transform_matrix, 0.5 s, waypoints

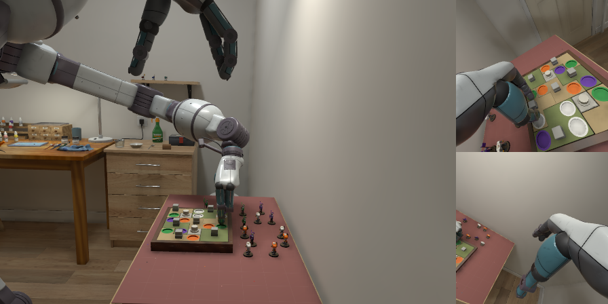R 653 -234 1214, 0 0 -100, 100 0 0, 119, tips 21 -14 152, 30 130 154, 6 130 155. L 726 104 827, -5 -1 -100, -4 100 -1, 14, tips 21 -34 153, 23 -82 155, 9 -54 92. Base. Camera 726 -764 1181, 1 98 -19, 100 -1 3
right matrix: 0.000 1.000 -0.001 0.653 1.000 0.000 0.001 -0.234 0.001 -0.001 -1.000 1.214; gripper: 0.119; thumb: 0.021 -0.014 0.152; index: 0.030 0.130 0.154; middle: 0.006 0.130 0.155
left matrix: -0.998 -0.042 -0.054 0.726 -0.041 0.999 -0.015 0.104 0.055 -0.013 -0.998 0.827; gripper: 0.014; thumb: 0.021 -0.034 0.153; index: 0.023 -0.082 0.155; middle: 0.009 -0.054 0.092
base: 0.000 0.000 0.000

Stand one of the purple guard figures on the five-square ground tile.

left matrix: -0.998 -0.042 -0.054 0.726 -0.041 0.999 -0.015 0.104 0.054 -0.013 -0.998 0.858; thumb: 0.022 -0.034 0.153; middle: 0.009 -0.054 0.093
